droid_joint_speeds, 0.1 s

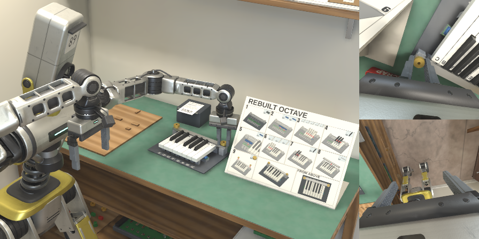R joints 139 35 -99 106 -46 98 -109, 322 -112 341, 0 0 -100, 0 -100 0, 110. L joints 50 82 -50 72 87 -87 -91, 387 590 62, 4 -2 -100, -98 -18 -4, 25. Torso joints 410. Base. Camera 1097 -967 1033, -45 77 -46, 86 52 2

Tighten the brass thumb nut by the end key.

[0.00, 0.00, 0.00, 0.00, 0.00, 0.00, 0.00, 0.00, 0.01, -0.02, 0.00, -0.02, -0.02, -0.01, 0.00, 1.00, 0.000, 0.000, 0.000, 0.00]
